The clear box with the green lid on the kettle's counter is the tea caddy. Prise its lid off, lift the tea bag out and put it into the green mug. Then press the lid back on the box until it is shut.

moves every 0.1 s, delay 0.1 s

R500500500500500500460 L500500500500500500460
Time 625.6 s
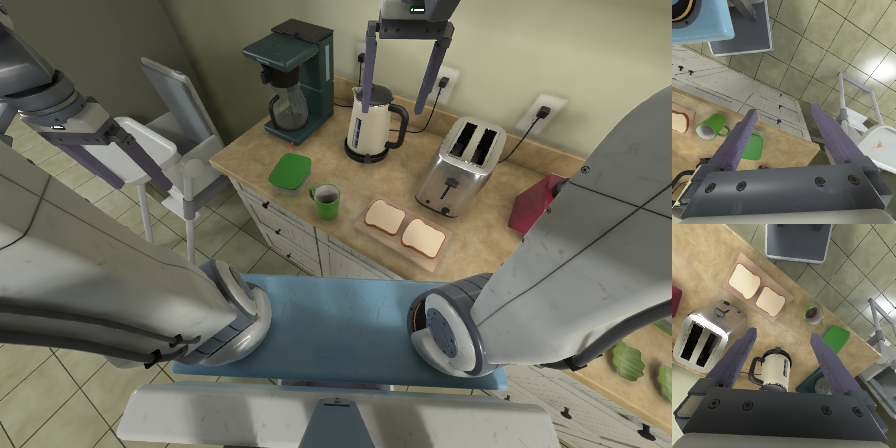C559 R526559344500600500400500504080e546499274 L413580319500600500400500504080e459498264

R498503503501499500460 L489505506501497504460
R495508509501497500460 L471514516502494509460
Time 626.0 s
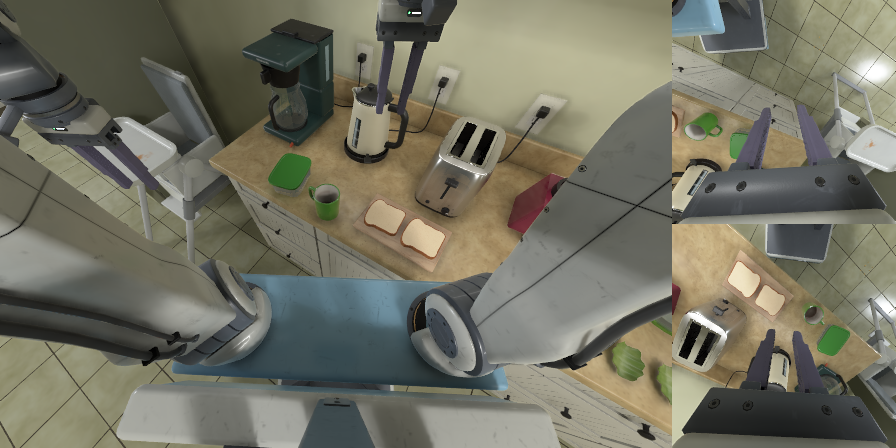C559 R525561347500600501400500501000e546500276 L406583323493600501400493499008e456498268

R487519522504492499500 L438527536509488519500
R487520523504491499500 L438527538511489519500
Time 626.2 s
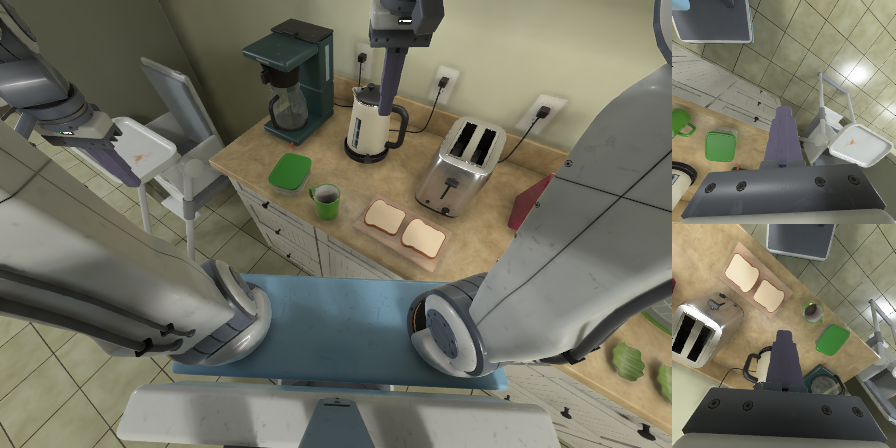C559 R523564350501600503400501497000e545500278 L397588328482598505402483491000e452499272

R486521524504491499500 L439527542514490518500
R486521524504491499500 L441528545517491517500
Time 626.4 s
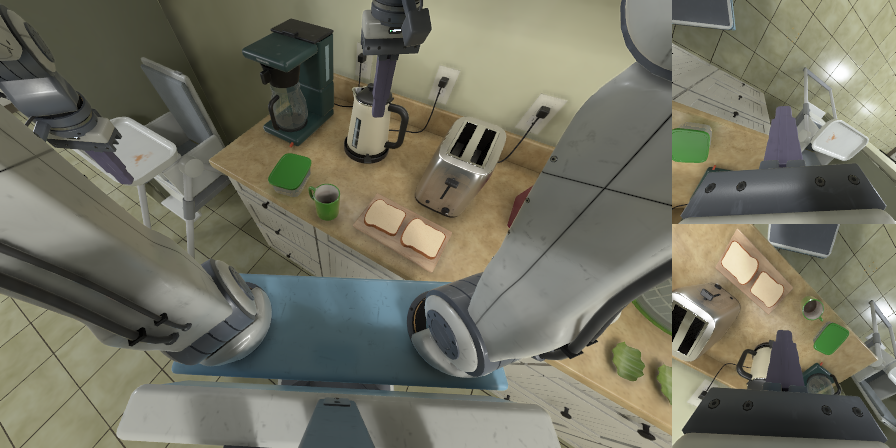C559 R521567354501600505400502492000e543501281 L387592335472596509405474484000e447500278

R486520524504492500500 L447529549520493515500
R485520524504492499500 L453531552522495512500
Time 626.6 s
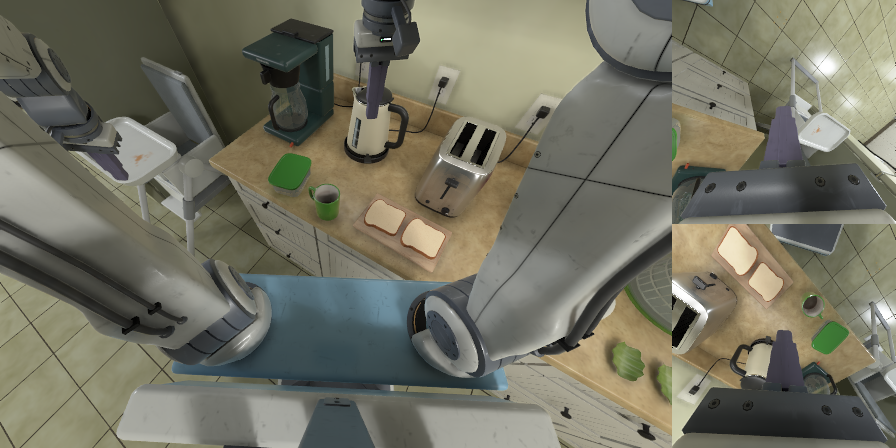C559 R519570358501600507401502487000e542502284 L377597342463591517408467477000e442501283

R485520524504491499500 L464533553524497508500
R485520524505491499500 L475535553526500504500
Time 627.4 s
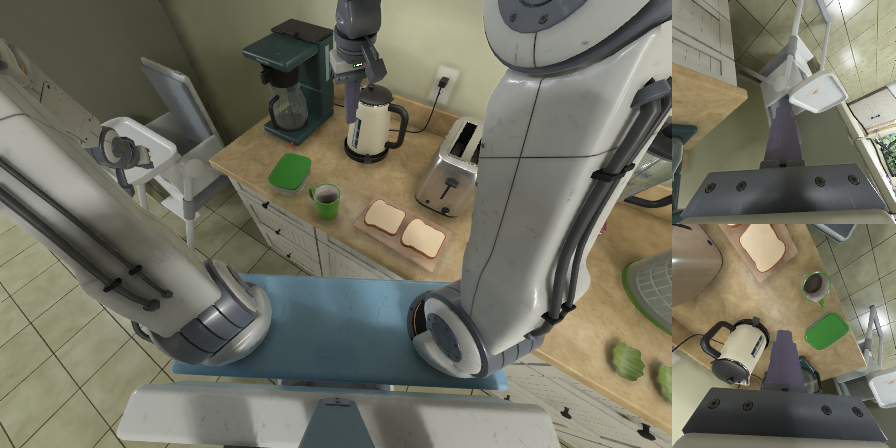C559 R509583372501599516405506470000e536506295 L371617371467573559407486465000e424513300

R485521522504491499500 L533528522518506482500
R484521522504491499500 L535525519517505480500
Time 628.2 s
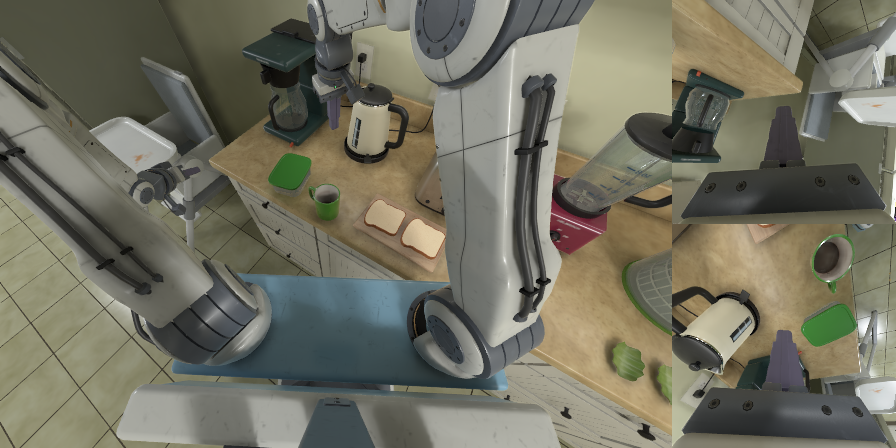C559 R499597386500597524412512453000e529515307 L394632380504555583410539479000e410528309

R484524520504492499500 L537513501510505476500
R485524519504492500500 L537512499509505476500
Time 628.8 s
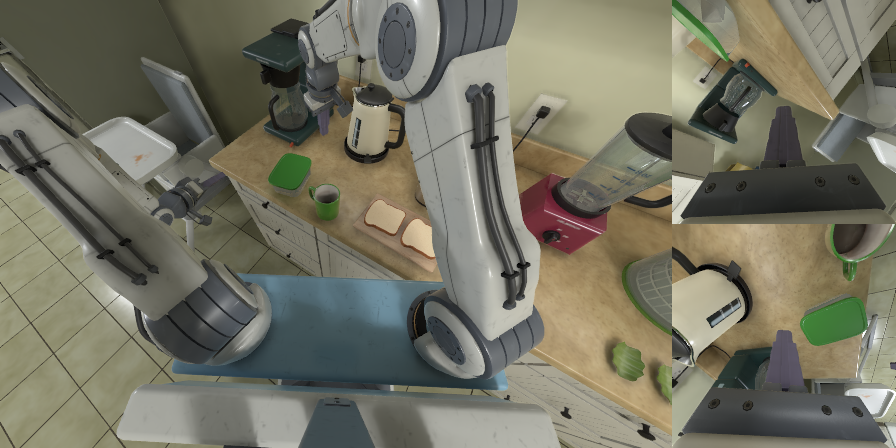C559 R492609395498595530419516443000e524523315 L411638380529535589432573494000e402543315

R485526517504493499500 L534508494507506475500
R486527516503493499500 L533507494506506475500
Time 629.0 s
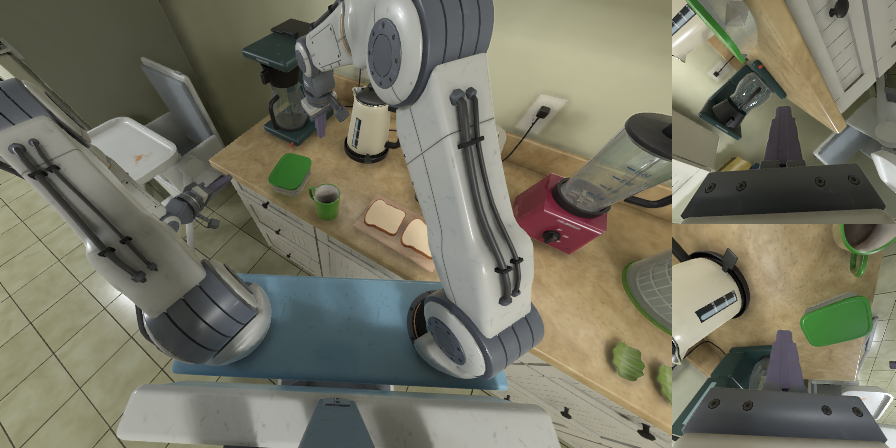C559 R490613398497595532422518440000e522526317 L417639379536527589443582499000e400549317

R486527516503493499500 L533507492506507475500
R487527516503493500500 L533507492505507475500
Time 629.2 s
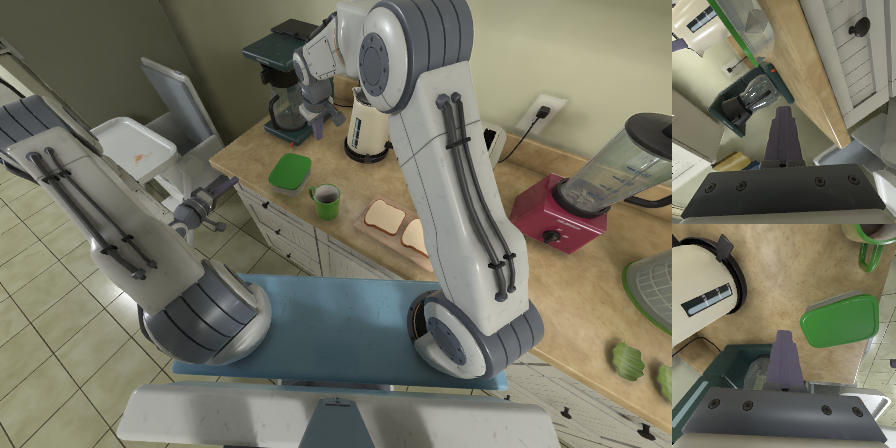C559 R487618401496594533425519437000e520529320 L422640378543518589455589503000e399555319

R487527515504493500500 L533507490505508476500
R488527514503494500500 L532507490504508476500
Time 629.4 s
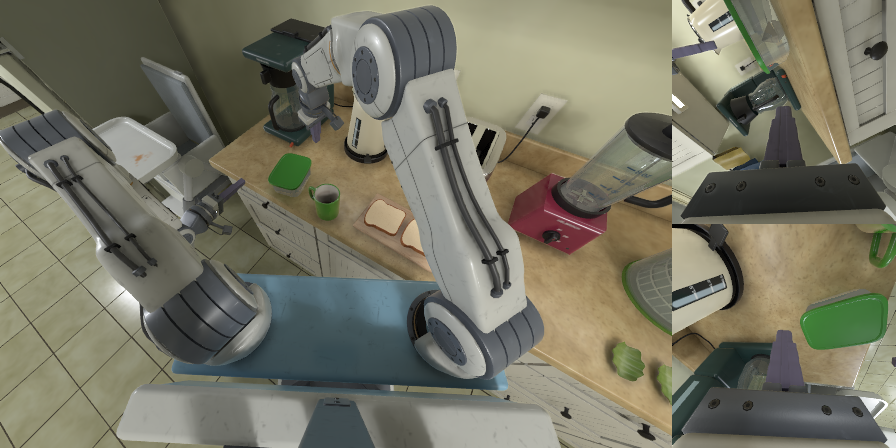C559 R485622403495594534427520435000e519532322 L428641377548509587468594507000e398562320

R488526513503494499500 L532507489503509476500
R489524512503495499500 L532507488503510476500
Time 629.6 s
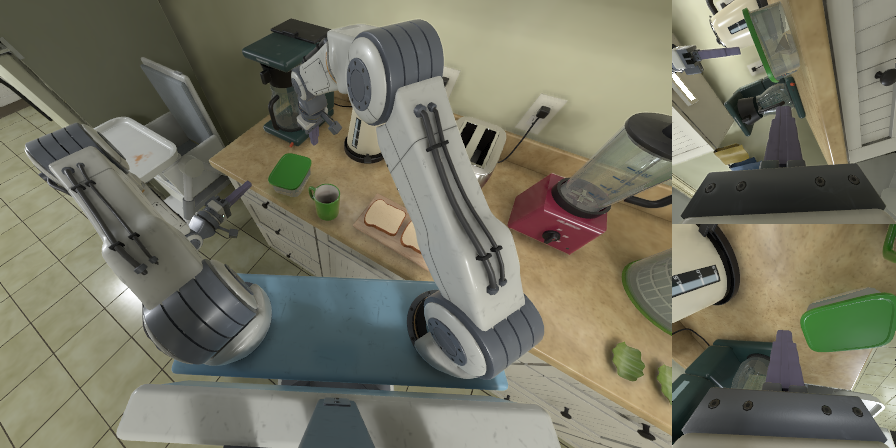C559 R483627406494593536429521433000e518536324 L433643375553501585481598511000e398568322

R490521511503495499500 L531507488502512477500
R492519508502496500500 L528507488502512480500
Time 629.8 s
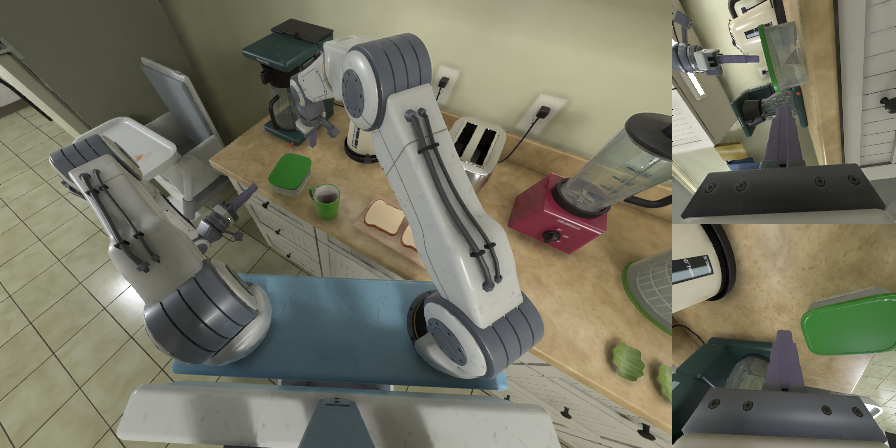C559 R482630407494593537431523431000e516539325 L438644373557492581495599513000e398575324

R494515507502497500500 L523507489501510484500
R496510504501498500500 L515505493500507489500
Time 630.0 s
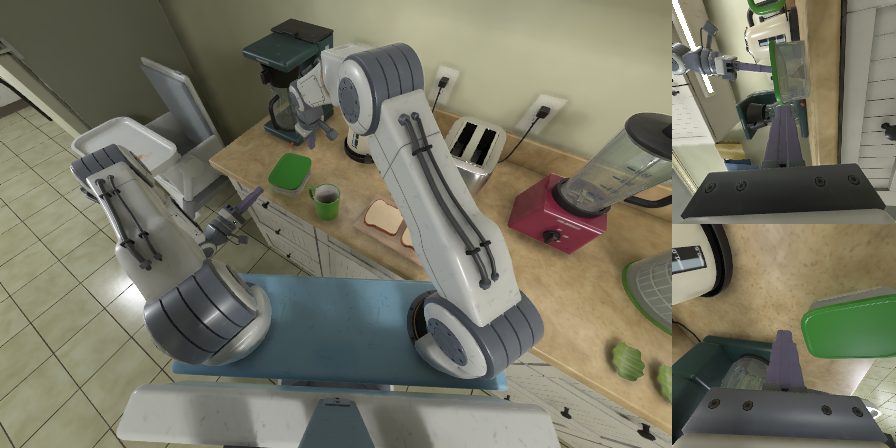C559 R480633409493592538433524430000e516541326 L442645371562486578506599514000e400581325

L508502496
hold
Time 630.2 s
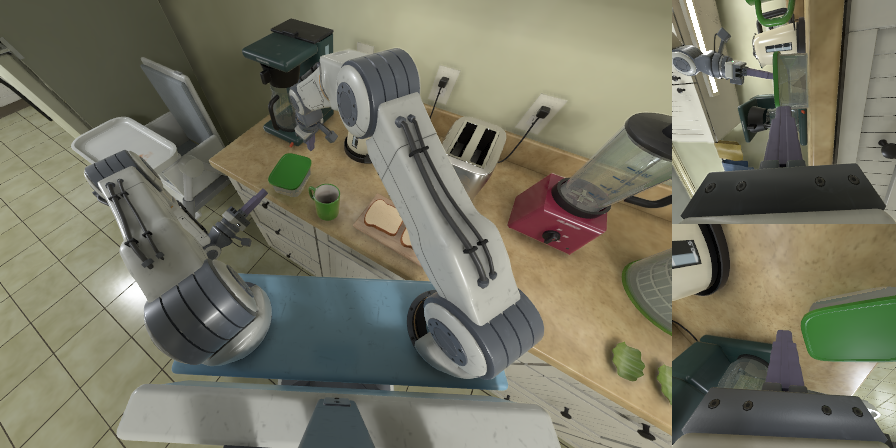C559 R480634409493592538433524429000e515542327 L444645371563483576511599513000e400583326

hold
hold
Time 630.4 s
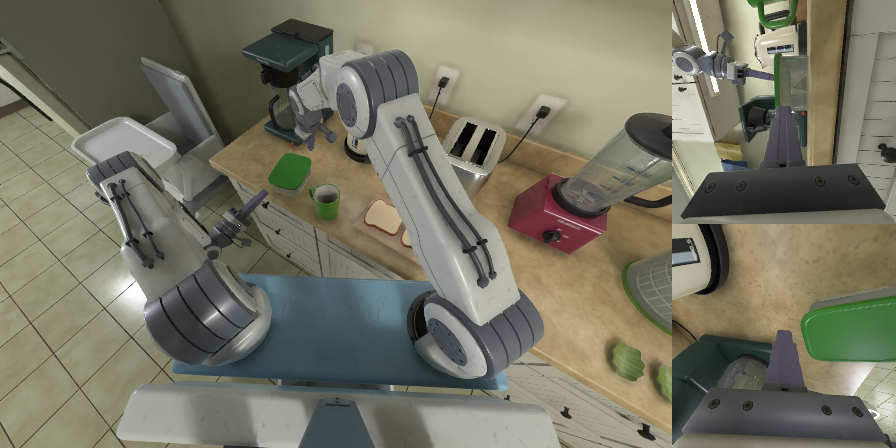C559 R480634409493592538433524429000e515543327 L444645371563483576512598513000e400583326

R501506499 L505501504
R501512498 L509501509
R501517498 L512501512
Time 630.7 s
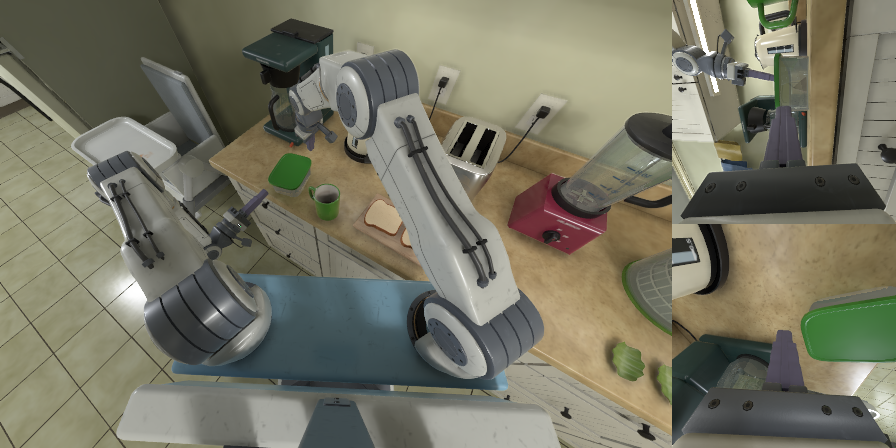C559 R480635409493592538433524429000e515543327 L445646371563483576511598513000e401583327

R500517498 L512501513
R499515498 L511500511
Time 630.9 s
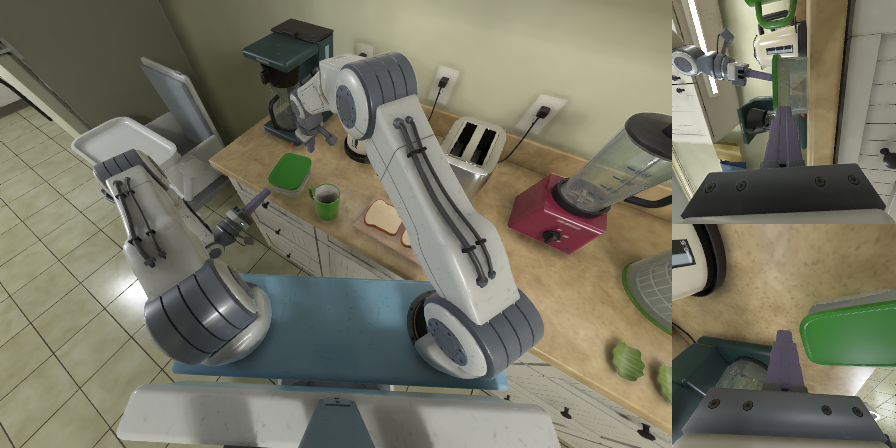C559 R480638409493592538434524429000e515544328 L447646373563483575511599513000e404583329

R499513498 L509500510
R497511496 L508500508
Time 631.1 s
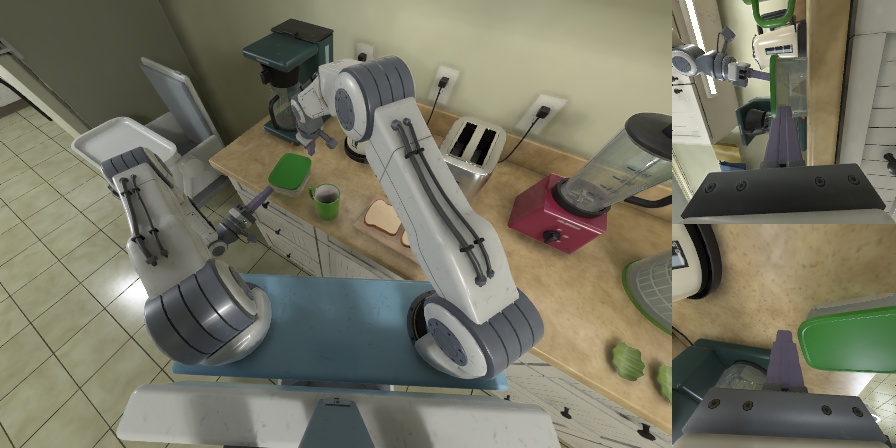C559 R480640409493592538433524429000e514545328 L448646375563483575511599513000e406583331

R496509495 L506500507
R495507494 L506500506
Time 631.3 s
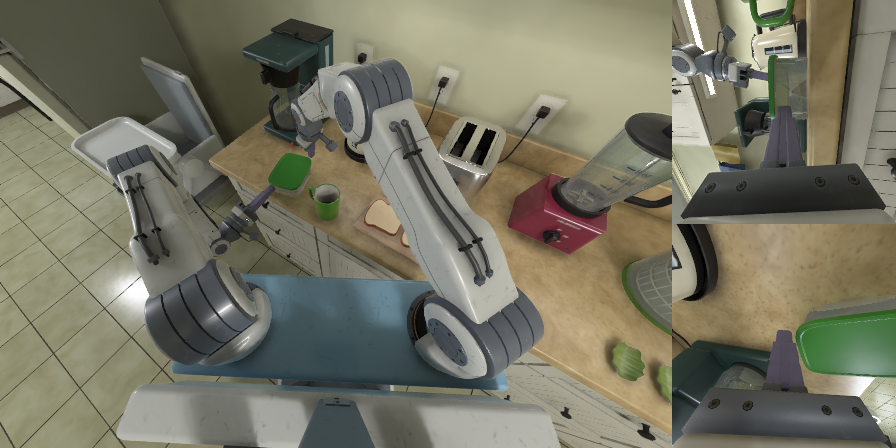C559 R479642408493592538433524429000e514546328 L450646376563483576511599513000e407583332

R495505495 L505500505
R495505495
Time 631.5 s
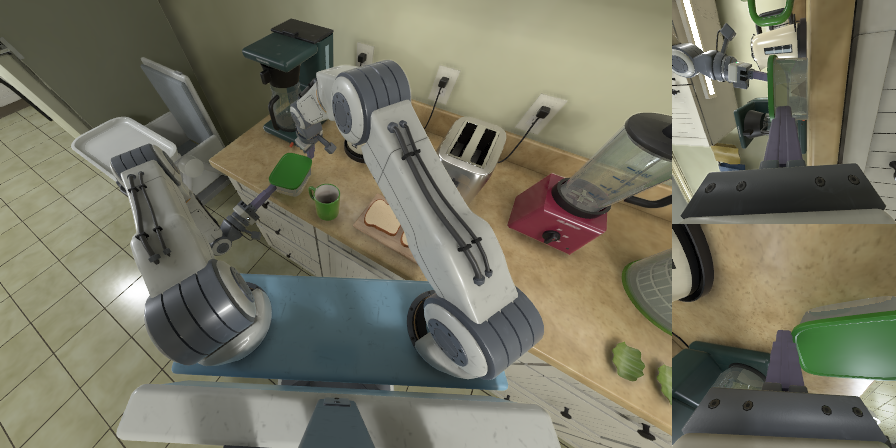C559 R479643408493592539434525429000e514546328 L450646377563483576511598513000e407584332

hold
hold
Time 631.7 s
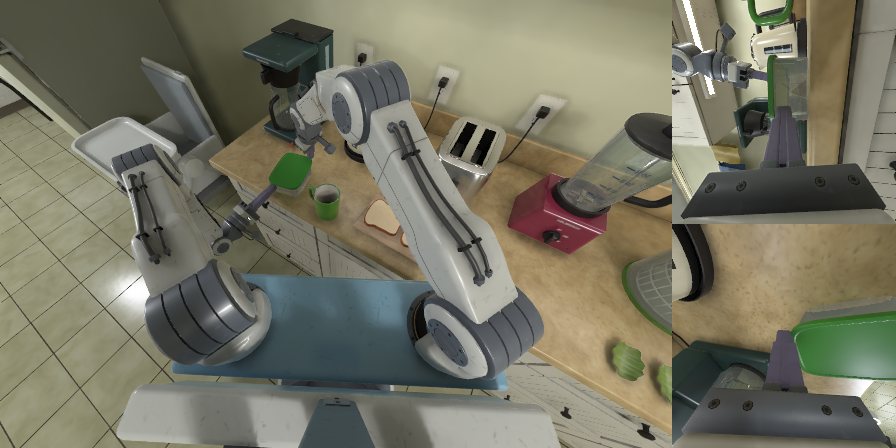C559 R479643408493592539433525430000e513546328 L450646377563483576511598513000e407584332

hold
L504500504500501500516
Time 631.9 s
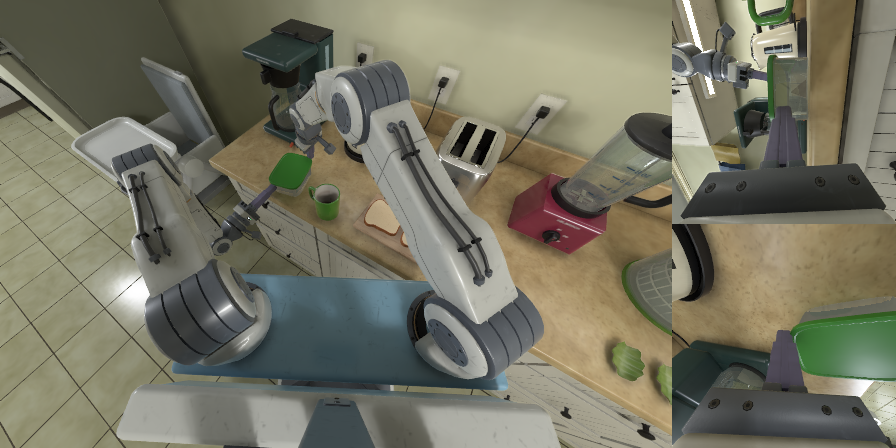C559 R479643408494592539434525430000e513546328 L450646377563483576511598513000e407584332

L504499504
hold
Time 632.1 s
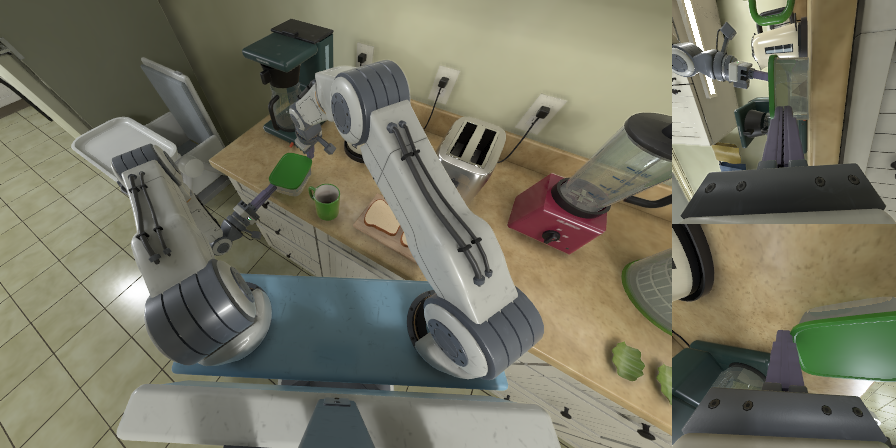C559 R479643408494592539434525430000e513546328 L450645377563482575512598514015e407583332

R496504496 L504502503
R499501499 L501503501
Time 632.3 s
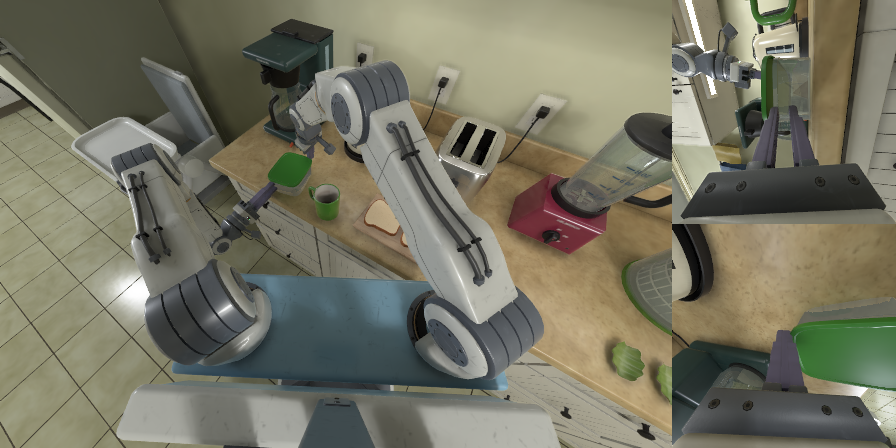C559 R479643408494592539434525430000e513546328 L450645377563482575512598514015e407583332

R502497502 L498505497
R503491503498500501500 L493505491499500501500
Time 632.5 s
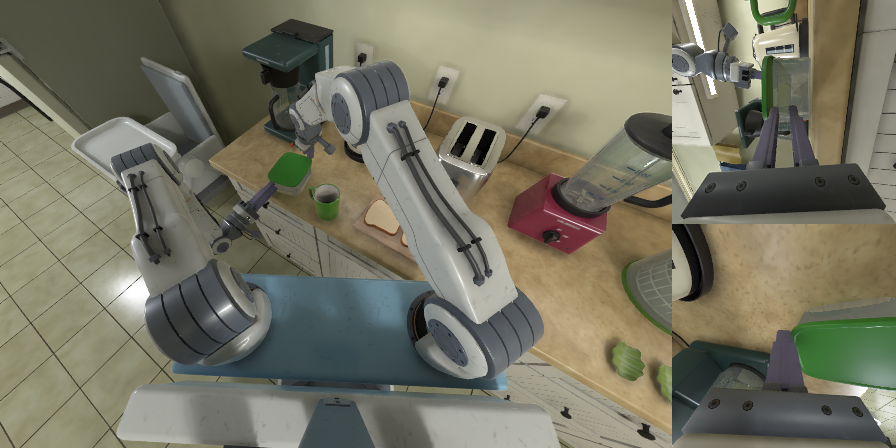C559 R479643408493592539434525429000e513546328 L450645377563482575512598513016e407583332

R502484502496499502500 L489503486499500502500
R499476497494499502500 L488496485496500504500
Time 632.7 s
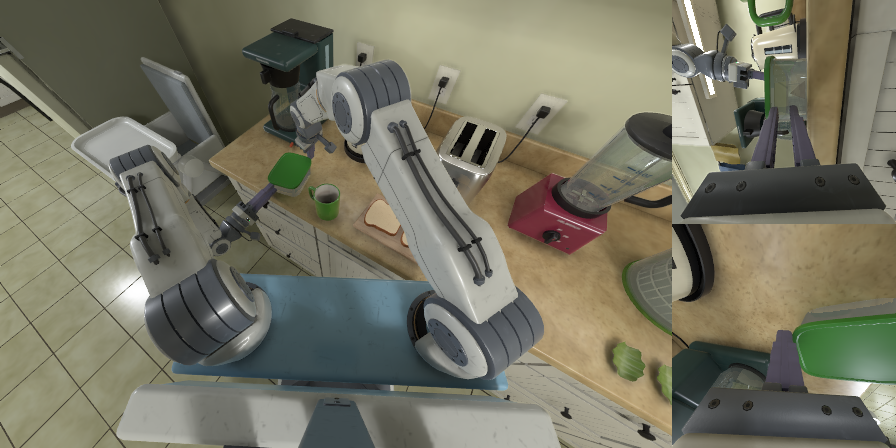C559 R479641408493592537434524429000e514545328 L448646375563483575511599513016e405584330

R493474489492499503500 L491491489493500506500
R485476479491499503500 L497486497490500508500
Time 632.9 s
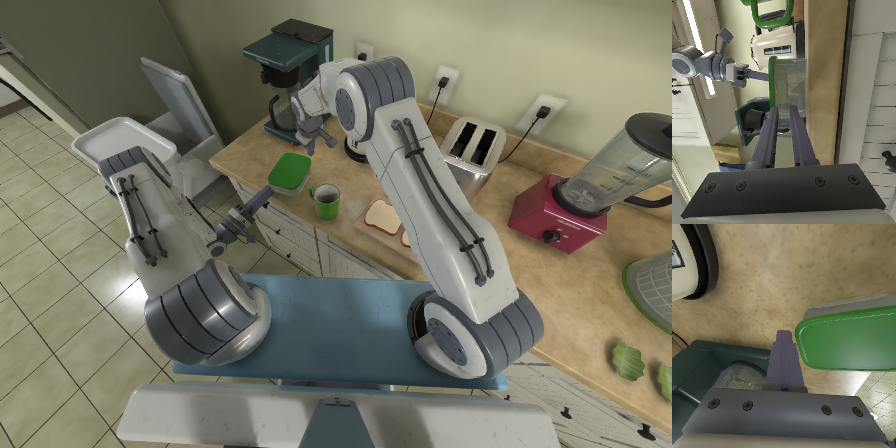C559 R479637407491594534434520428000e515544328 L447645373564487576508599510016e403580328

R478480471490499504500 L502485503490500509500
R473484466489499504500 L507488508492500507500
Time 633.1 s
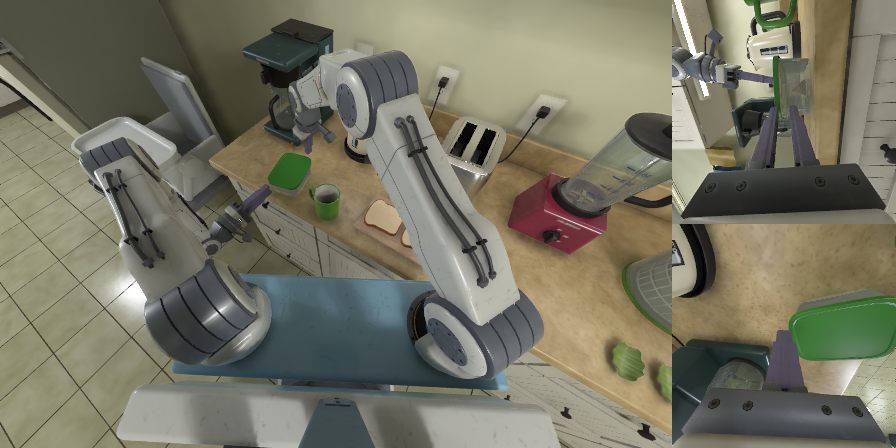C559 R476633403489595529434515427000e515542326 L447643373564495577504600504016e403573328

R472486464489499504500 L510493510
R474488465489499503500 L510497510
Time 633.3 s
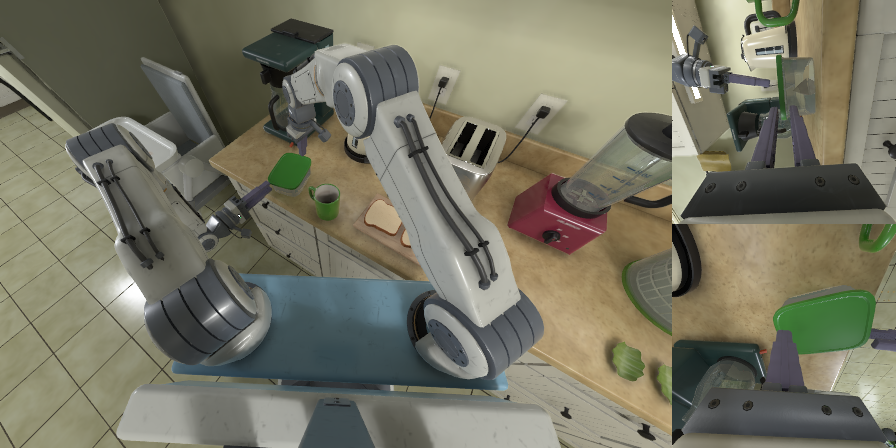C559 R471631397487597523434509425000e513540324 L448641375564499577500600501016e405568329

R476489469490499503500 L507500509
R484492479 L505500506
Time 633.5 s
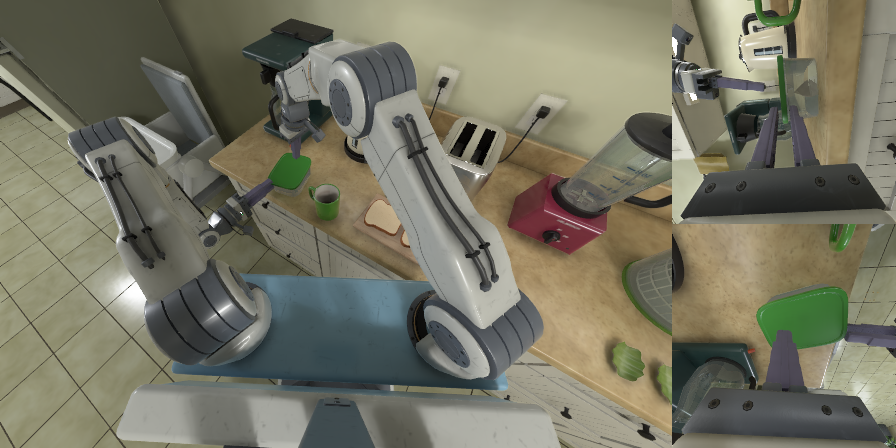C559 R467629392485597517434503425000e512539323 L449641376564500577500600500016e406568330

R491496488
hold
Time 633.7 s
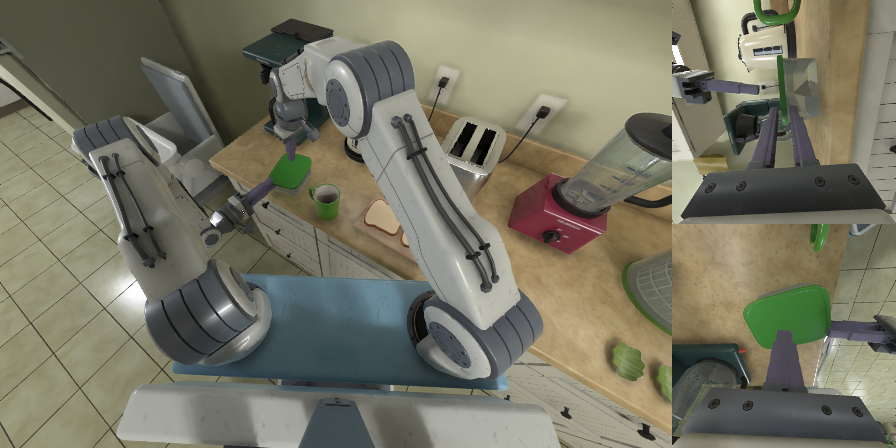C559 R465628389484598514434501425000e512539322 L450641377564500577500600500016e407568330

hold
L500500500
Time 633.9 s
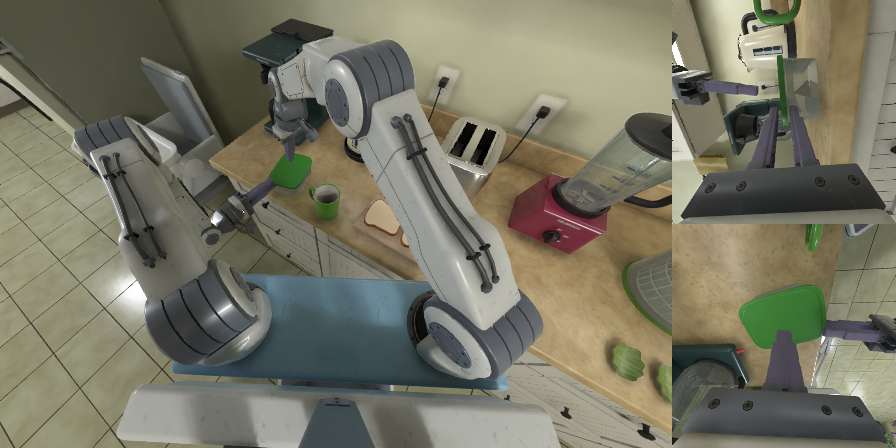C559 R465628389484598514434500425000e512538322 L450641377564500577500600500016e407568331

hold
R500499501500500500540 L500500500500500500484
R500499501500500500540
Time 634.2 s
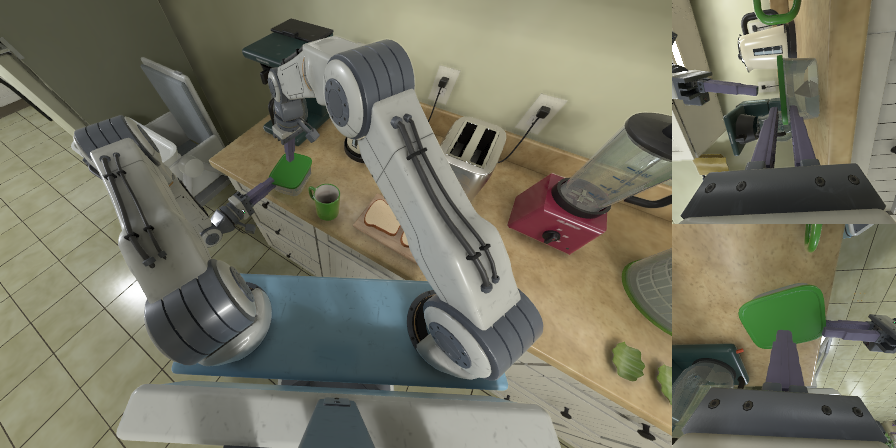C559 R465628389484598514434500425003e512538322 L450641377564500577500600500016e407568331

R500498501500500500536
hold
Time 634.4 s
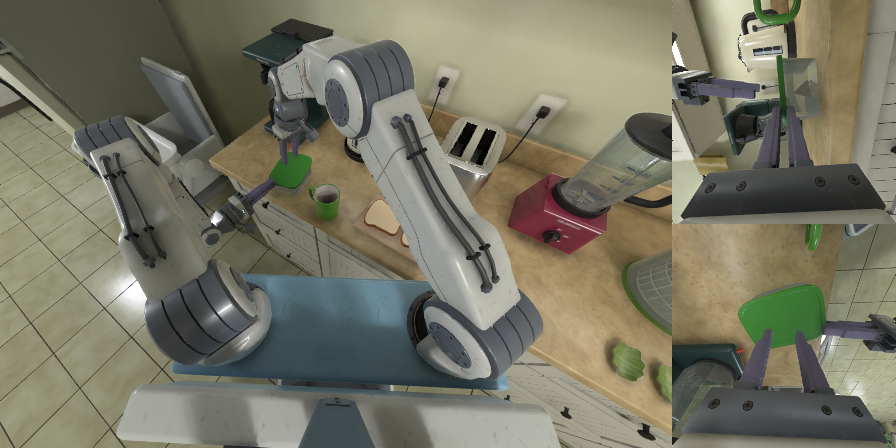C559 R465628389484598514434500425053e512539322 L450641377564500577500600500008e407568331

L500500500500500498500
R500498500 L500499500501500496500
